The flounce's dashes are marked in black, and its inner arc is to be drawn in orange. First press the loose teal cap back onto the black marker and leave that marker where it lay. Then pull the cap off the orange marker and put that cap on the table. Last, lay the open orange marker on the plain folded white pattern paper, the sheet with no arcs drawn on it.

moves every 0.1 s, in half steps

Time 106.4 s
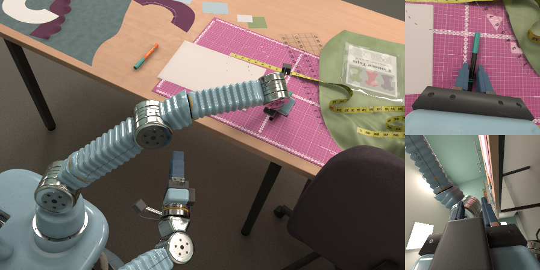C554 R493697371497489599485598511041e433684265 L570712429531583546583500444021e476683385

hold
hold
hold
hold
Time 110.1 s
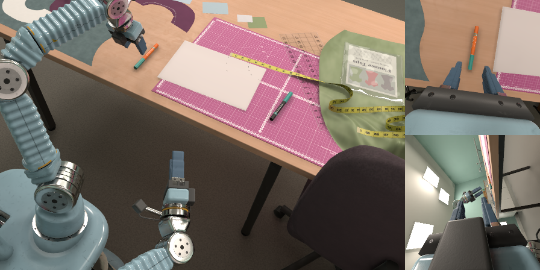C554 R493697371497489599485598511041e433684266 L456695470517593533589500454049e390658396

L501540511500500500492
L503556515
L501560517500500500495
L501556514
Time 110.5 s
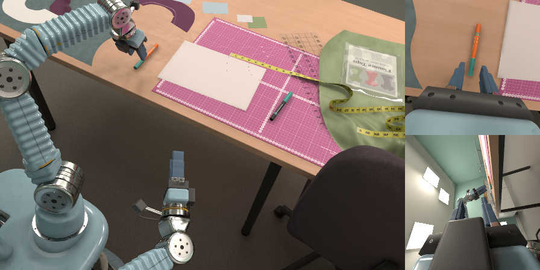C554 R493697371497489599485598511041e433684265 L457706473516593532589500454036e391658397

L502542510
L500526506
L500516503
L499508502
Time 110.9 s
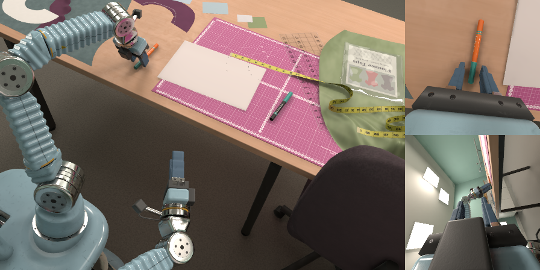C554 R493697371497489599485598511041e433684265 L457713475516593532589500454036e391659398

hold
hold
L498496499501500498464
hold
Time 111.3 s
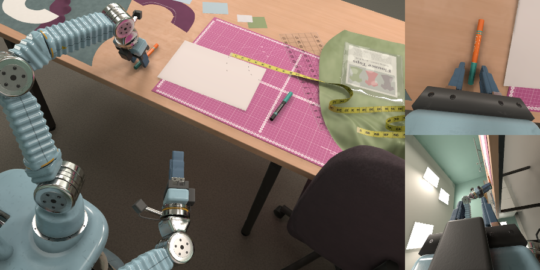C554 R493697371497489599485598511041e433684265 L457714475516593532589500454036e391659398

hold
hold
hold
hold
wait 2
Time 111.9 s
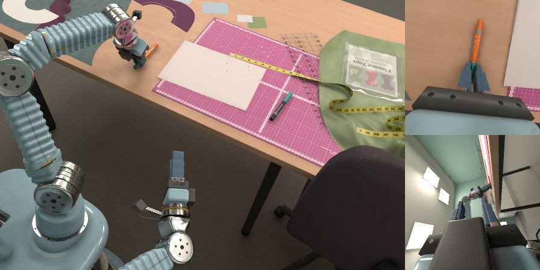C554 R493697371497489599485598511041e433684266 L457714475517593533589500454012e391659398

L494472492
L493446484500502500500
L493432465502512504500
L496436449504522508500
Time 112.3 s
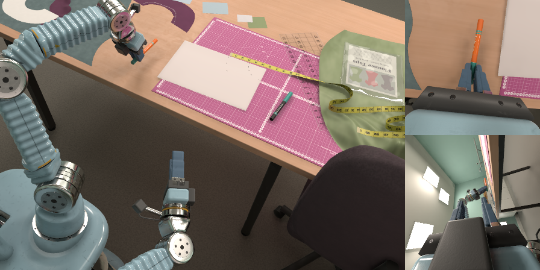C554 R493697371497489599485598511041e433684265 L457704470517593533586502449012e388659397

L498454441505530510500
L502476442506532508500
L504488443508534509500
L503488440507534511500
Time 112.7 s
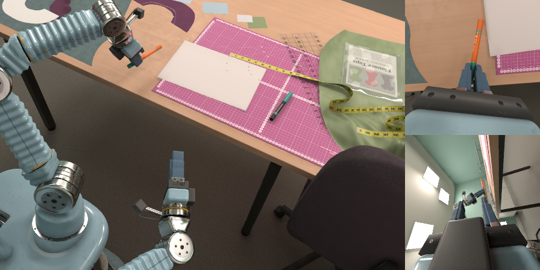C554 R493697371497489599485598511041e433684266 L457699458518592534572511431012e382660394

L503488440507534511500
R497496503 L502488442505534510500
R492496522 L502488444505534510500
R487498544 L502490442505534510500
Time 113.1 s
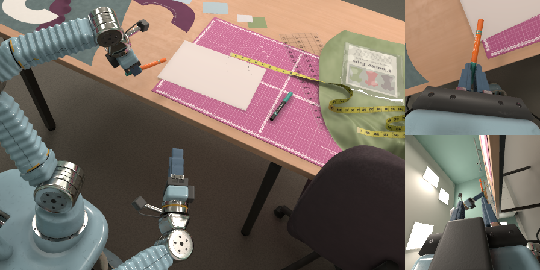C554 R492697374497488599485598511041e433684267 L458697446520592534552519417012e376662394

R480498567e504500542 L502490442507534511500e485506496
R476498582 L503488440507534511500
R475498589 L504488443505534510500
R475498589 L504488443505534510500
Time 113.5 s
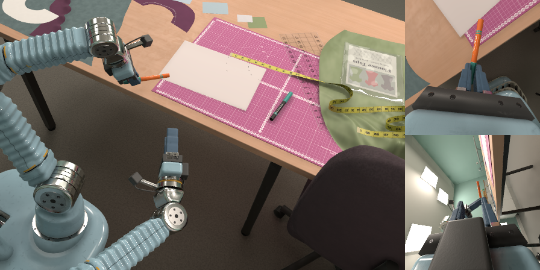C554 R488697391497489599485598511041e434685276 L459695433522592533528527408012e373664394

R473496587 L504488443505534510500
R475498586 L502488442506532508500
R478498573 L502490452505526507500
R484498557 L503492463505520507500
